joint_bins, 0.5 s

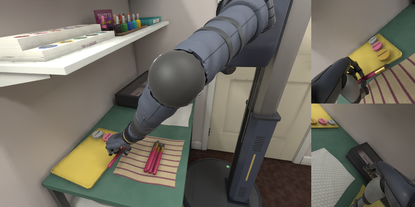R joints -13 16 -8 136 9 -82 9, 384 -192 614, 0 0 -100, 99 16 0, 96, tips 15 -12 123, 21 106 124, 4 106 125, -13 107 122, -28 104 102. L joints 67 62 -122 100 -12 -33 111, 485 334 500, 13 -1 -99, -99 7 -13, 1, tips 18 -34 106, 19 -56 108, 6 -45 65, -10 -42 57, -22 -41 52. Torso joints 829. Base. Camera 184 770 1021, 24 -83 -50, -97 -25 -6

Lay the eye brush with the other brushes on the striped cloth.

128 128 128 128 128 128 128 255 128 128 128 128 128 128 128 128 128 128 128 128 128 128 128 107 140 127 162 89 91 150 0 128 128 128 128 128 128 128 128 128 128 128 128 128 128 128 128 128 128 128
